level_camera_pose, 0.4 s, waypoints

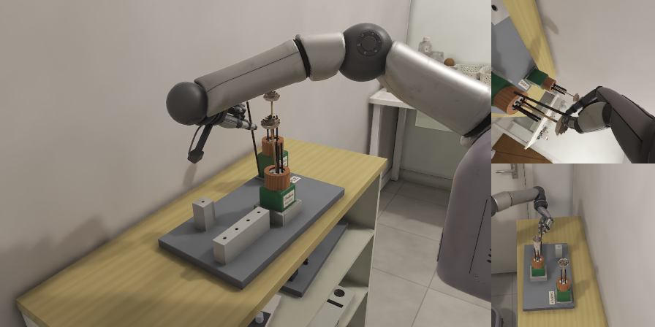R -5 289 789, 80 50 33, -36 -3 93, 0, tips 13 33 104, 13 47 105, 5 37 61, -8 34 54. Base. Camera 548, -2 43 90, 100 5 0
R499572447580550533464497593000t500500500i500500500m500500500r500500500 B500500500

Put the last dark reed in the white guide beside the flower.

R503571453583549527471495596000t500502500i500498499
